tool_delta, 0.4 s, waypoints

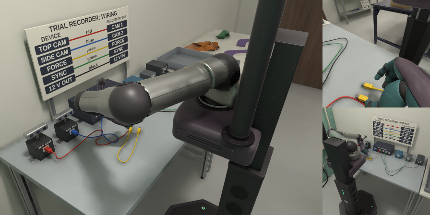R -123 608 857, 8 81 58, 99 0 -14, 29, tips 15 16 124, 16 77 125, 6 43 75, -10 40 66, -21 39 59. Base. Camera 1502, 2 54 84, 100 -3 0

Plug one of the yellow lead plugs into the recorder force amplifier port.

R494500539502500502486t500512499i500488499m500500498r500500499l500500500
